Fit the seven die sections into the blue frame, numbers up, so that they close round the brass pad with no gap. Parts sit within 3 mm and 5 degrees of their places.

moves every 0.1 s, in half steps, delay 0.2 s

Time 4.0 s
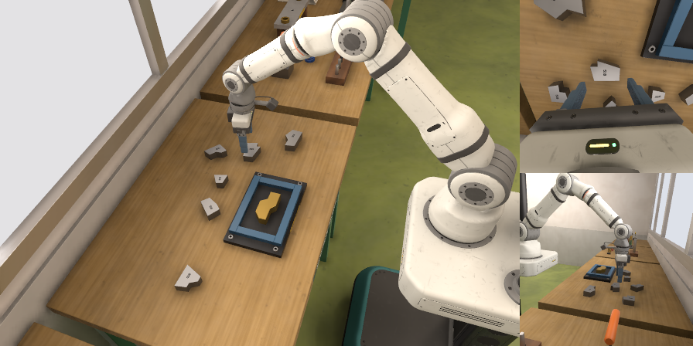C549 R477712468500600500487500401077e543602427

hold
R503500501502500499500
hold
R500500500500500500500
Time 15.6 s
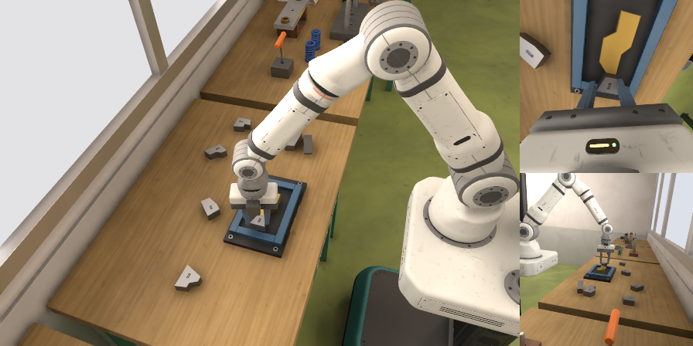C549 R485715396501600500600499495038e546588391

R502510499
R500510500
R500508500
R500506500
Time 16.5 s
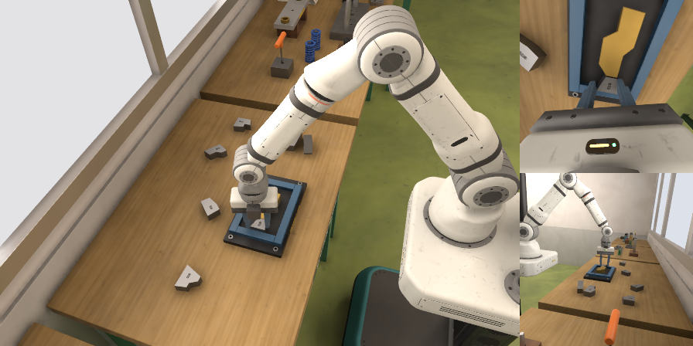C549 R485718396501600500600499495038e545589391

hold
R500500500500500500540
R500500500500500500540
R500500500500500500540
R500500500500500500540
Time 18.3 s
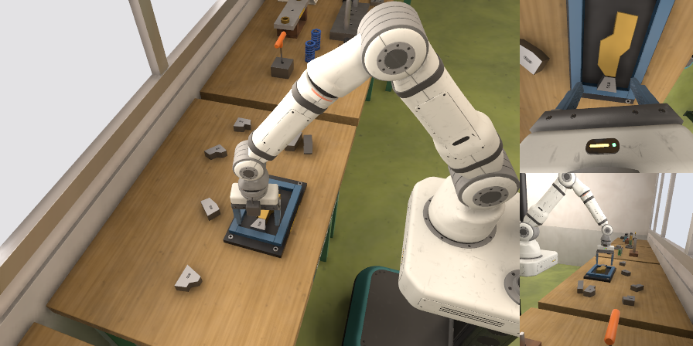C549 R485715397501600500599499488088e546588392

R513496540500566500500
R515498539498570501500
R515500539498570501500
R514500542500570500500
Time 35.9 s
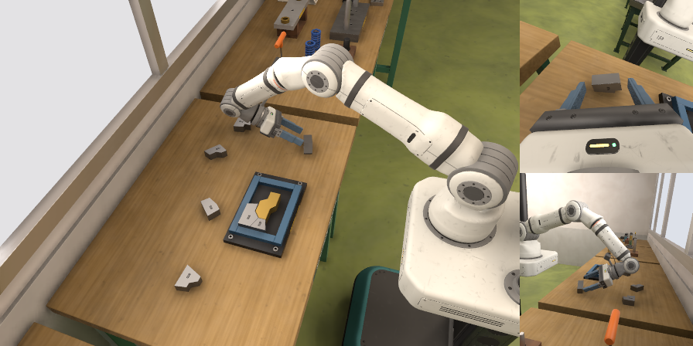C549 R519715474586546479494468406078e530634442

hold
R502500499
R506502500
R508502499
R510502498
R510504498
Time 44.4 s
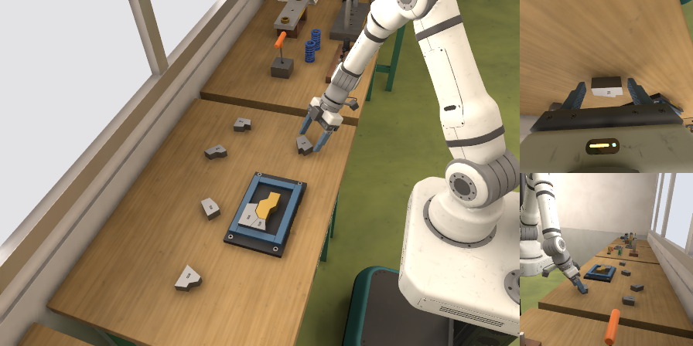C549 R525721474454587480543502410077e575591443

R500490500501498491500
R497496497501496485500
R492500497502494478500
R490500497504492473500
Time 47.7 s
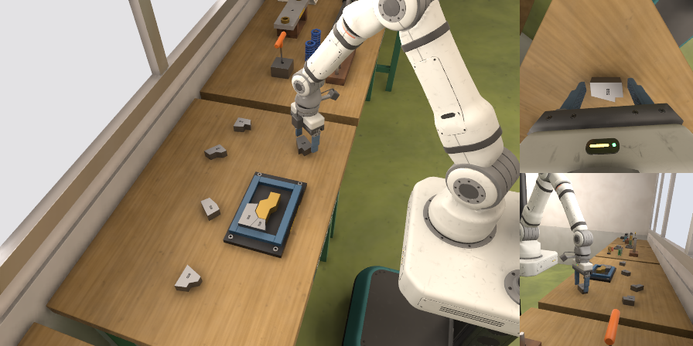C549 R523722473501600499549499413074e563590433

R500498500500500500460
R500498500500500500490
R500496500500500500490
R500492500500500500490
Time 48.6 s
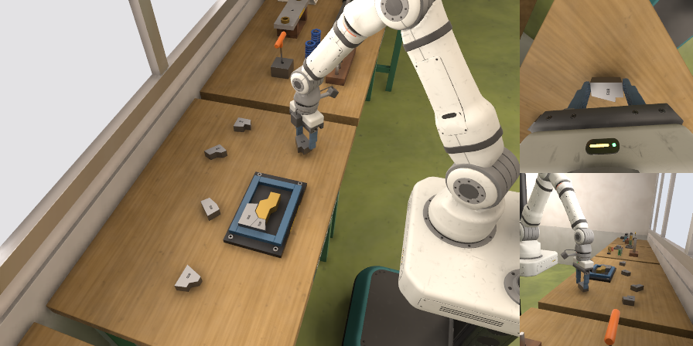C549 R522718472501600499550499414059e564588430

R443472419498458501500
R439486414498454501500
R439494414501454502500
R440498412501456502500
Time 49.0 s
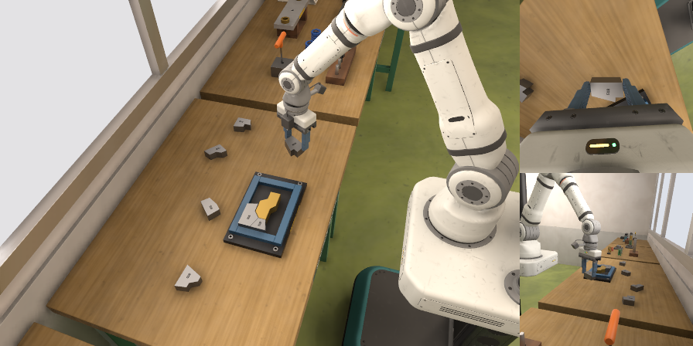C549 R513709459502600500570499428059e563584420

R440502412498456501500
R444506421498458501500
R452508433498464501500
R466504451498474501500
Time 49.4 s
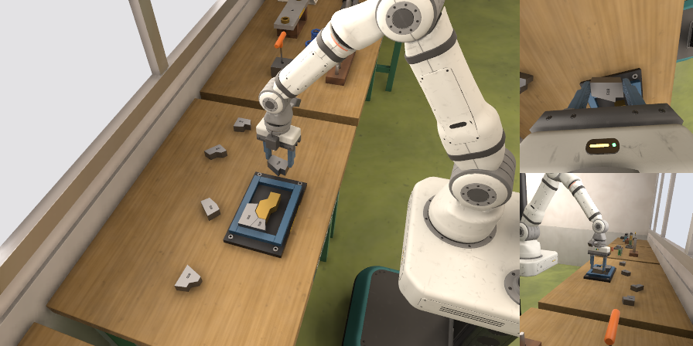C549 R498710439501600500591499459059e555585410

R481502473500486500500
R491500488500494500500
hold
hold
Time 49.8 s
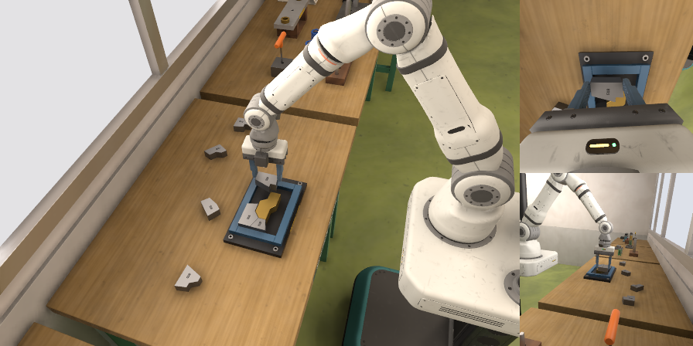C549 R492711430501600500596499474059e552586407

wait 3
R501498502
R501502502
R501506502
R502506499
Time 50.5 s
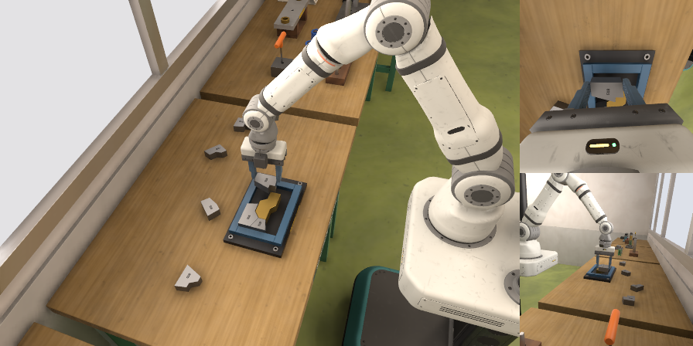C549 R491711430501600500597499474059e552586407

R502506499
R500508500
R500510500
R500508500
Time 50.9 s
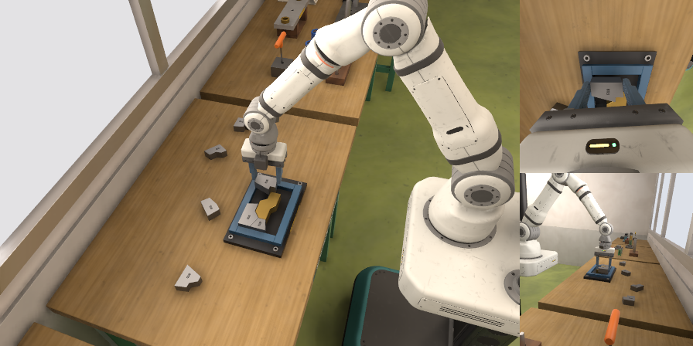C549 R492713430501600500597499474059e551587408

R502508499
R502508499
R500508500
R500508500
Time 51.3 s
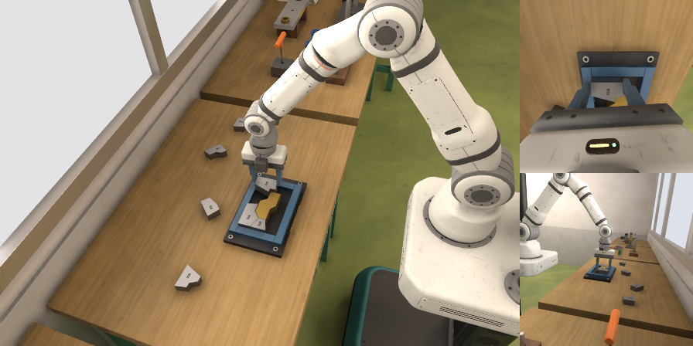C549 R492716430502600500597498474059e549589408

R500508500
R502506499
R502502499
hold
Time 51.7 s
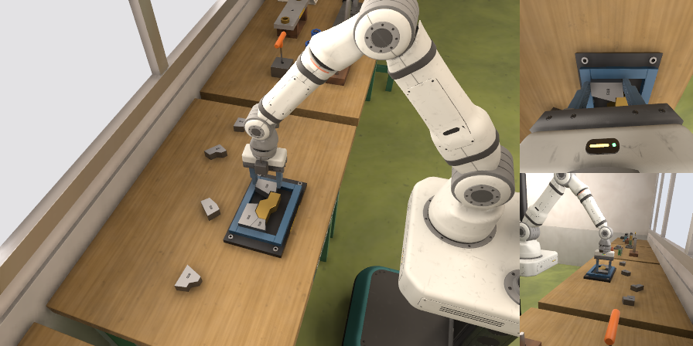C549 R492718430501600500597499474059e548589409

hold
R500496500
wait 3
R500500500500500500510
R500500500500500500508
hold
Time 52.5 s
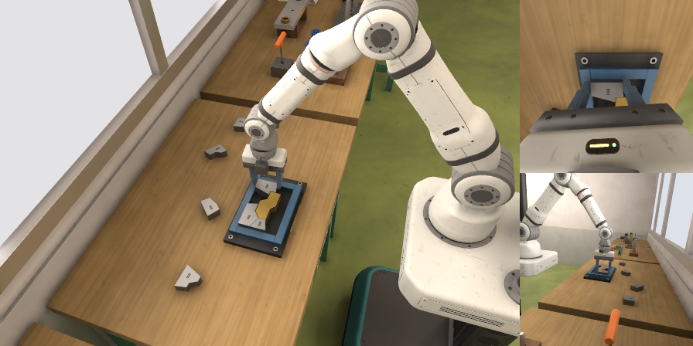C549 R492718430501600500597499474059e548590409

hold
hold
R502498499
R502494499
R500484504
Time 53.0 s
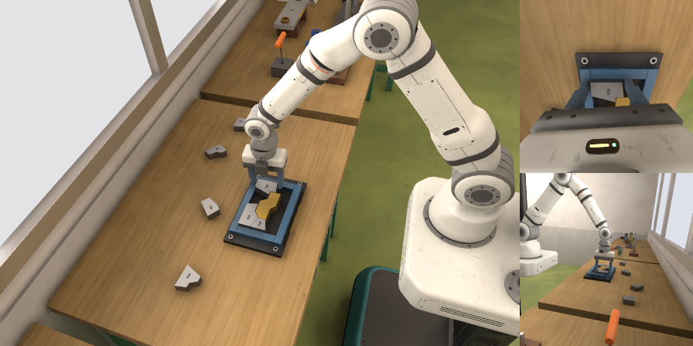C549 R492718430501600500597499474067e548590409

R497472514
R490474536
R486484557500498500500
R479494579
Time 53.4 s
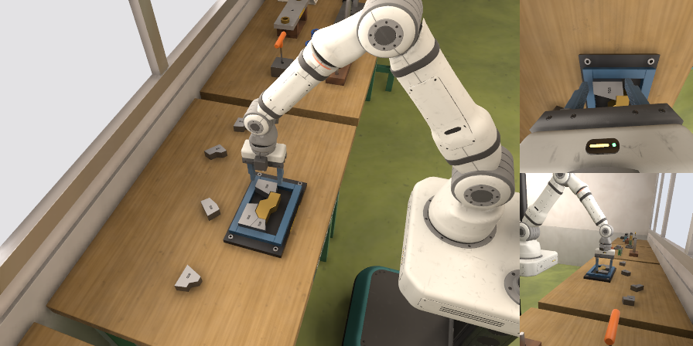C549 R491714433501600500597499474067e550588410

R474498594500498500500
R473500601500498500500
R473500603501498502500
R473500603501498502500
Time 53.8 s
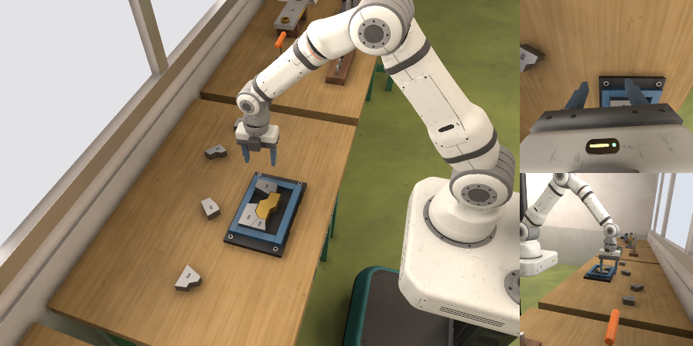C549 R486713449502600499597498476067e548592416

R475500602
R473500603500498500500
R473500601500496500500
R473502601
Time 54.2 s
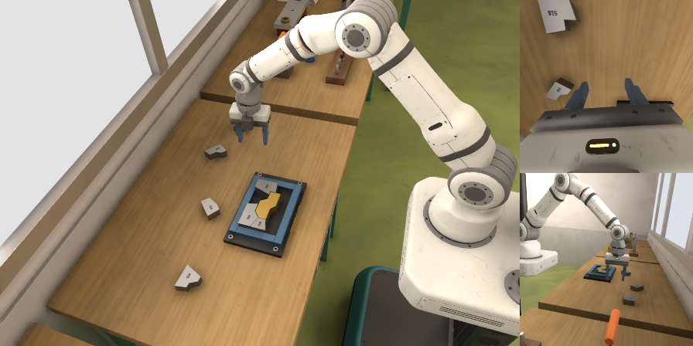C549 R480713474501600499597499477067e544603431

R475506600503498501500
R477514590503498501500
R480522574
R485520551
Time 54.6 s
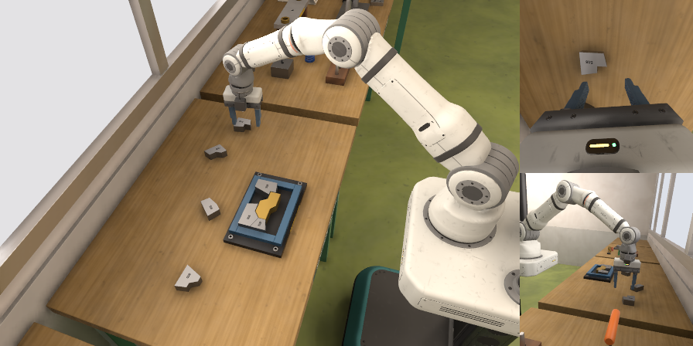C549 R475714493501600499598499479067e541613439

R494514528
R500506511
hold
hold
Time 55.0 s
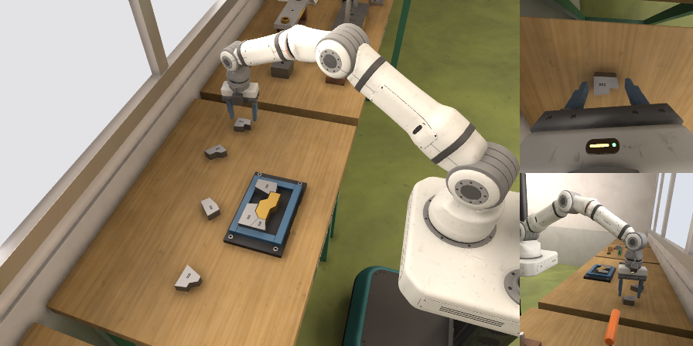C549 R473718502501600499598499480067e538625446

R499498498
hold
hold
R500502500
R501506502
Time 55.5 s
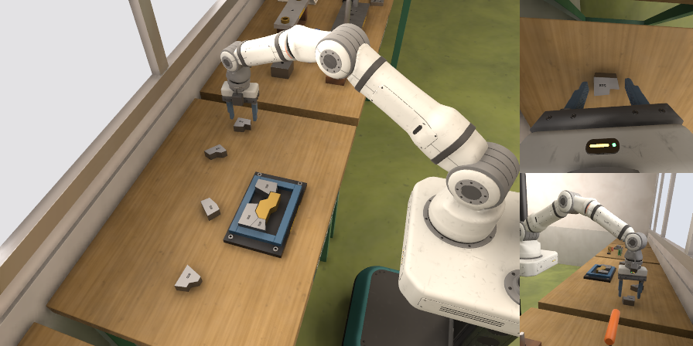C549 R473718502501600500598499480067e538625446

R499514503
R499520503500498500500
R498518501
R500510500
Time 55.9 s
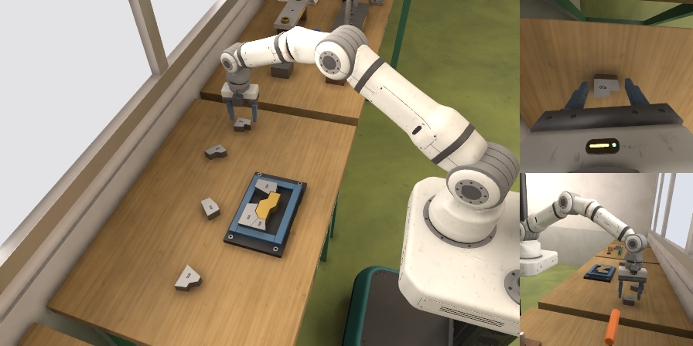C549 R473721503501600500598499480067e537627447

hold
hold
hold
R500500500500500500460
R500500500500500500460
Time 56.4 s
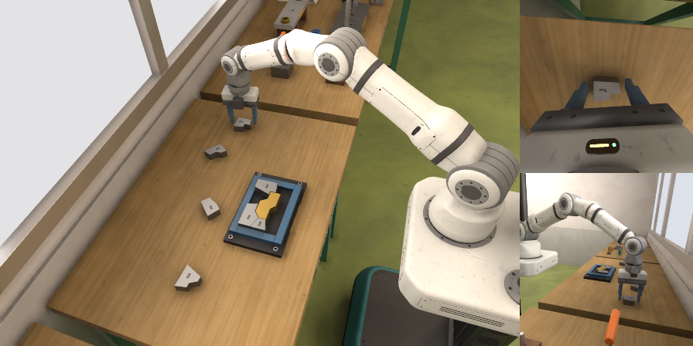C549 R473722503501600500598499480067e537627447

R500500500500500500460
R500500500500500500460
R500498500500500500490
R500498500500500500490
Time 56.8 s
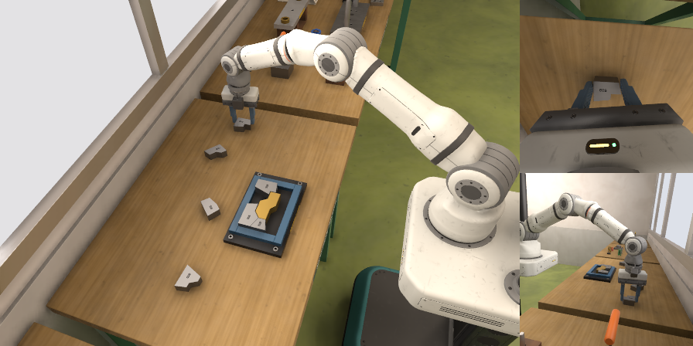C549 R473722503501600500598499480050e537628447

R500496500500500500490
R500492500
R502480495500504500500
R508460486500508500500
R515448466500518500500
R523444444500530500500
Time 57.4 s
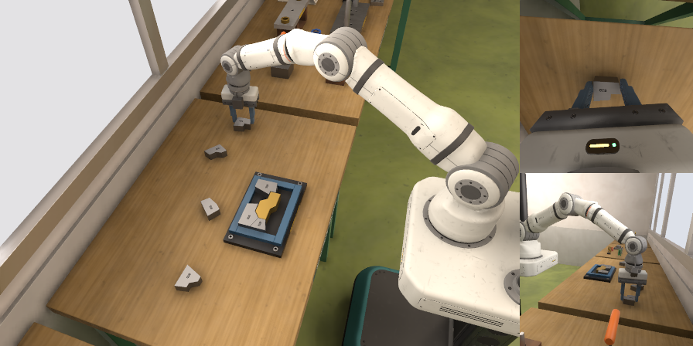C549 R473721503501600500598499479050e537627447

R532454423500542500500
R537470408498550501500
R539486401497552499500
R541494400499554498500
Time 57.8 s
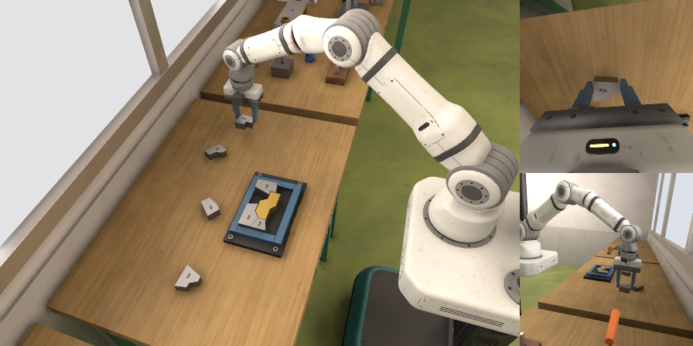C549 R477711492501600500591499459050e542612439

R541496400500554500500
R541496400498554501500
R541496402498554501500
R539496401499554498500
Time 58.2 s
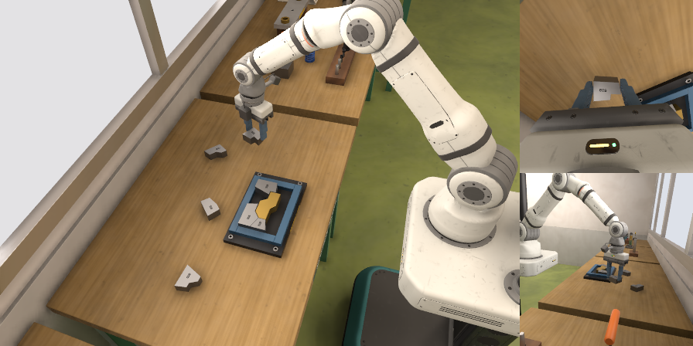C549 R487709468501600500565500424050e549595425

R541496400499554498500
R541498400500554500500
R541500402500554500500
R540500403500554500500
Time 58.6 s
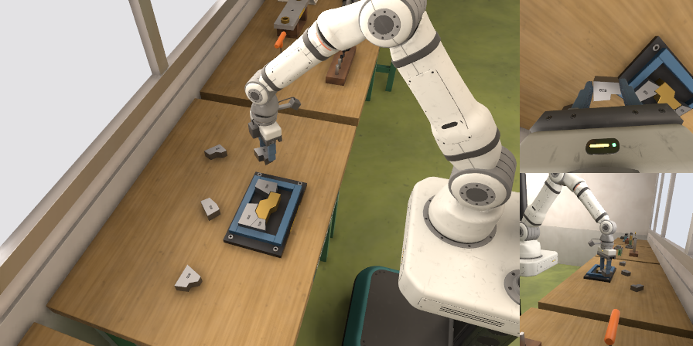C549 R494709449501600500535499406050e553588416

R536502411498550501500
R530506424498544501500
R522506446500532500500
R512502470500518500500
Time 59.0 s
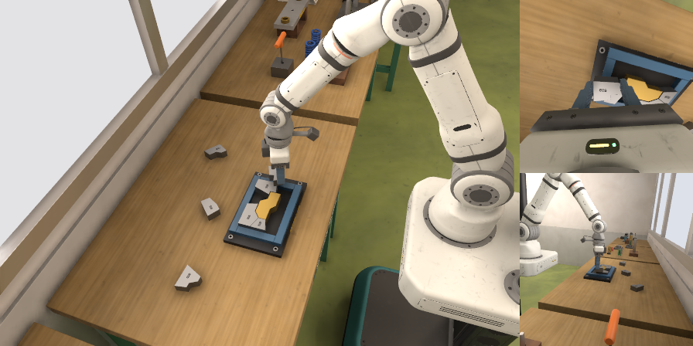C549 R502710429501600500497500400050e559582406

R506500487
R503498497
R502498499500500500500
hold
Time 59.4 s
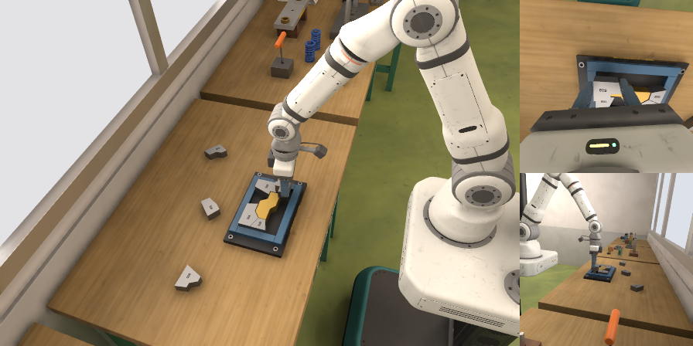C549 R505711421501600500481500402050e560580403

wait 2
R499498498
R501500497
R501504497
R502508499
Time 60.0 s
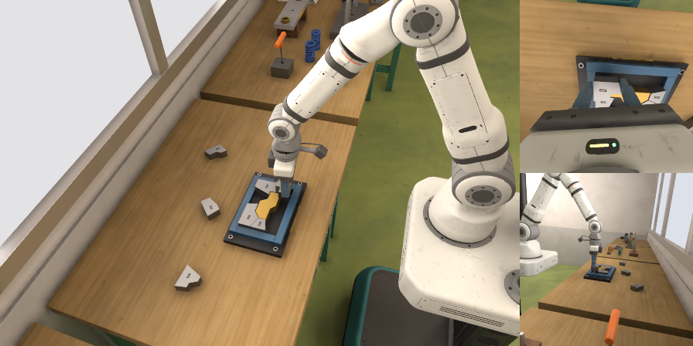C549 R505711421501600500481500402050e560580403

R500510500
R500510500
R500508500
R500508500
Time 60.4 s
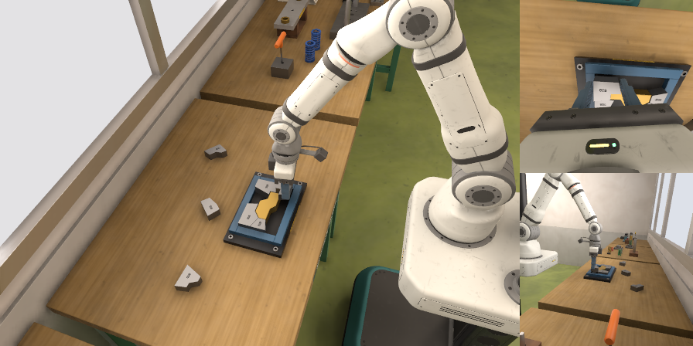C549 R505714421501600500481500402050e559581403

R500508500
R500508500
R500508500
R500508500
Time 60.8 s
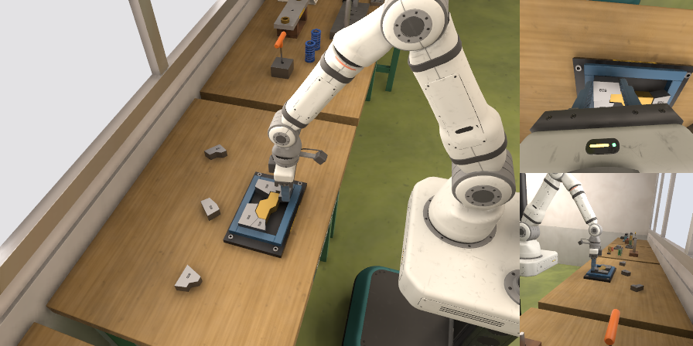C549 R505716421501600500481500402050e557582404

R500510500
R500508500
R500504500
hold
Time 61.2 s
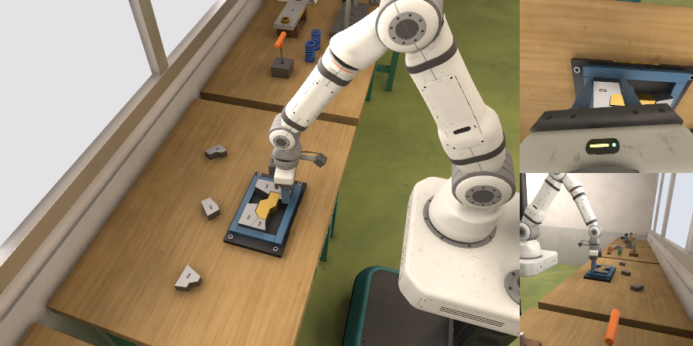C549 R505719421501600500481500402050e555583404

hold
R500498500
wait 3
R500500500500500500515
hold
hold
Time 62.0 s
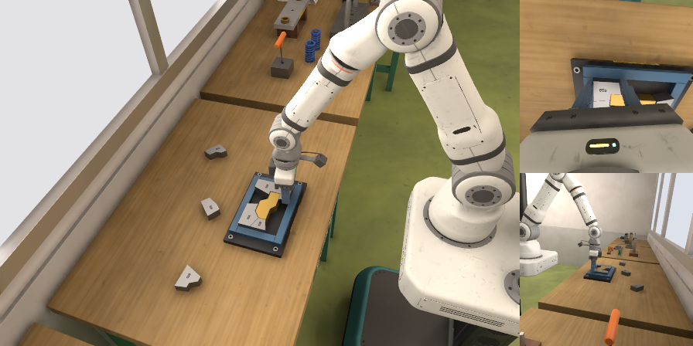C549 R505719421501600500481500402050e555583404

hold
R500498500
R500494500
R499488498500502500500
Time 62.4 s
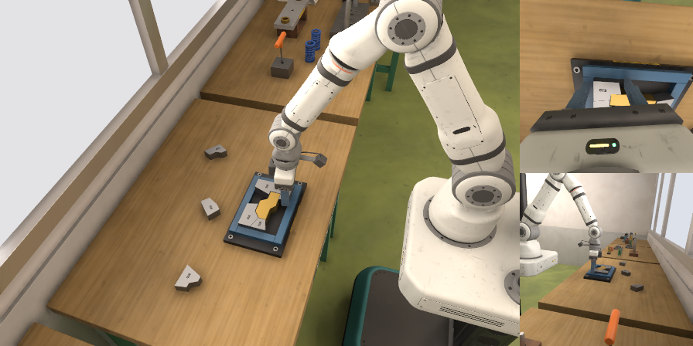C549 R505719421501600500481500402065e555583404

R495476491500506500500
R482472481500516500500
R465480464500530500500
R447492448500544500500
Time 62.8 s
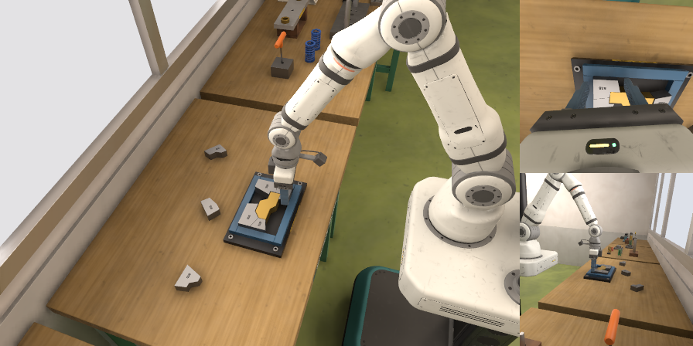C549 R504715419501600500478500403065e557582402

R433498434500554500500
R427498428498560501500
R423500425498564501500
R423500425498564501500
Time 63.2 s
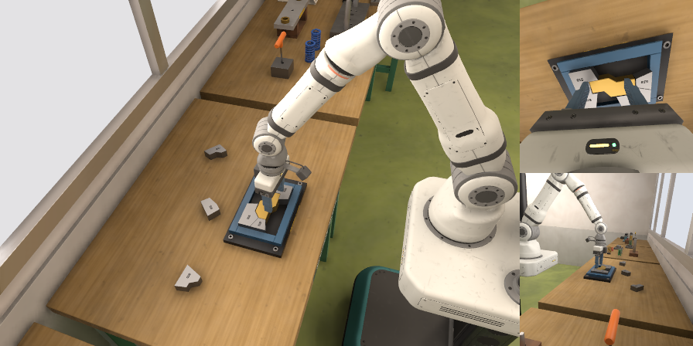C549 R494713410501600500451501413065e553584398

R425500424500564500500
R426500426500564500500
R426500426498564501500
R424500427499564503500
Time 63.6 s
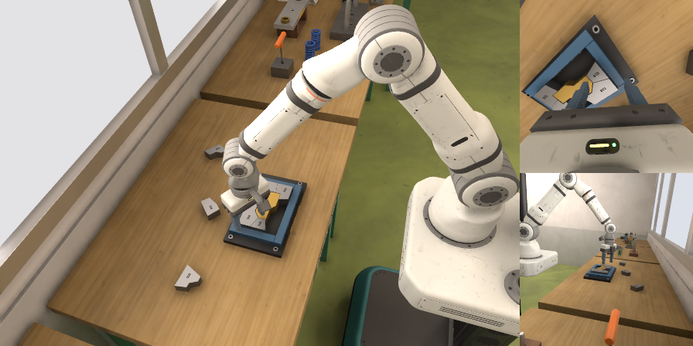C549 R476713392502600500414502449065e541592388

R424498427501564502500
R423500425500564500500
R426504426500564500500
R430512431501560502500
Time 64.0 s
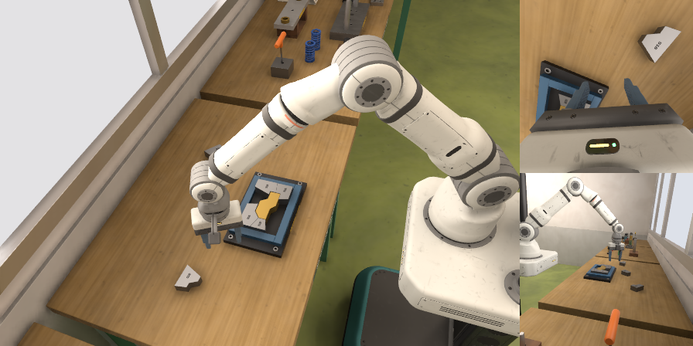C549 R462713378501600500401501488065e535598383

R440520440499550503500
R455522455499538503500
R473516474501524502500
R487508488500512500500
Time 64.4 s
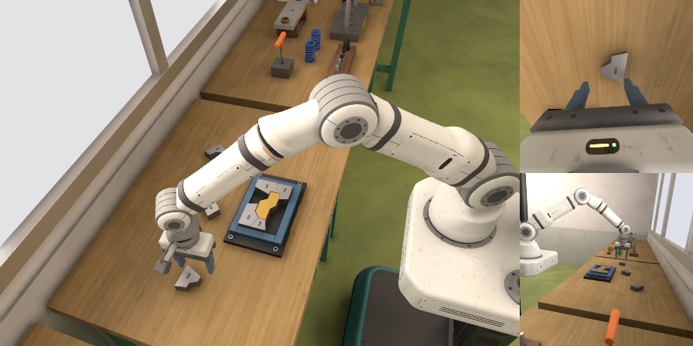C549 R447716364501600501405501531065e526610375

hold
hold
hold
hold
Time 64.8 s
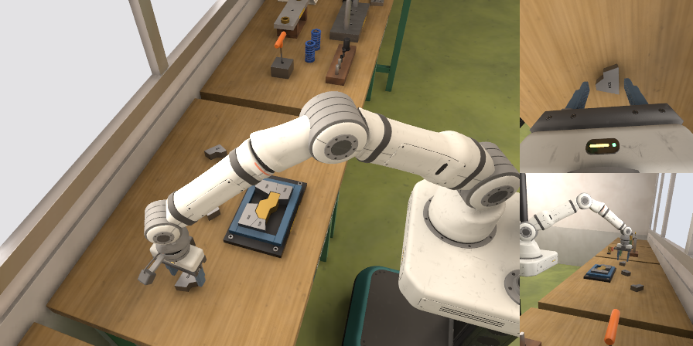C549 R443718360501600501409501542065e523615373

R500502500
R500506500
R499512498
R499516498
R500512500
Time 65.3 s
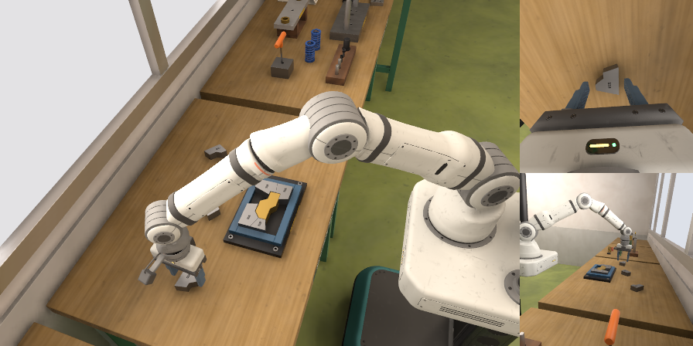C549 R443719360501600500409501541065e523615373

R500506500
R500502500
hold
hold
